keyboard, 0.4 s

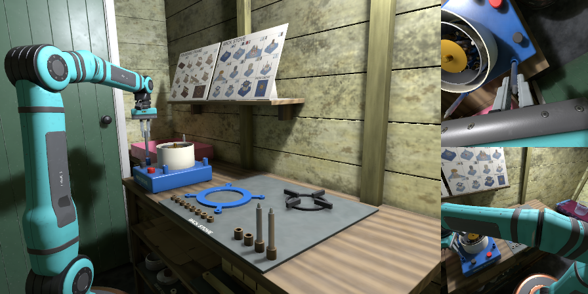R -353 172 1310, 0 100 0, -96 0 -26, 13. Camera 391, -1 18 98, 100 4 0

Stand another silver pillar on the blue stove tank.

> f8 x4
